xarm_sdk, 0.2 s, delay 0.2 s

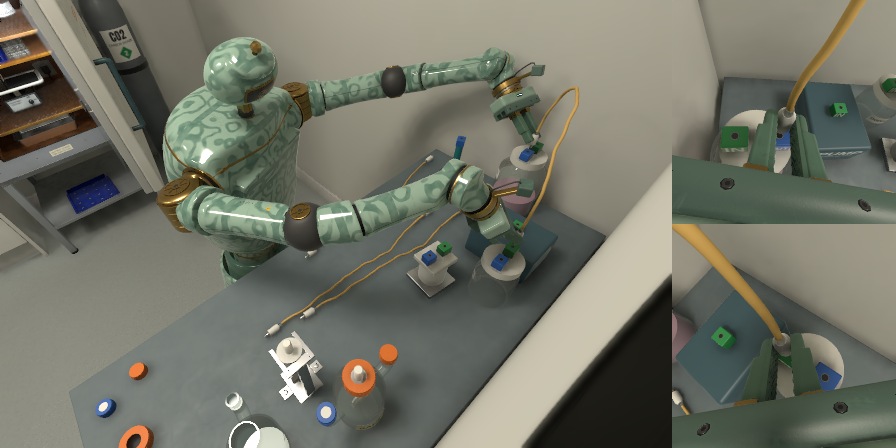R 797 -6 205, 65 29 -71, 40 -92 0, 14. L 788 302 253, 66 -49 -57, -59 -81 1, 14. Base. Camera 687 -574 772, -33 59 -74, 90 43 -6
right.set_servo_cartesian([797.2, -6.3, 204.8, -179.8, -45.0, 23.6])
right.set_gripper_position(109)
left.set_servo_cartesian([787.6, 302.0, 253.4, 179.3, -54.9, -35.7])
left.set_gripper_position(109)
base.move(0.0, 0.0, 0.0)

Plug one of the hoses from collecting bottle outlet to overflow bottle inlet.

right.set_servo_cartesian([798.2, -5.8, 192.1, -179.8, -45.0, 23.6])
right.set_gripper_position(0)
left.set_servo_cartesian([785.5, 301.5, 240.9, 179.3, -54.9, -35.8])
left.set_gripper_position(0)
base.move(0.1, 0.0, 0.0)
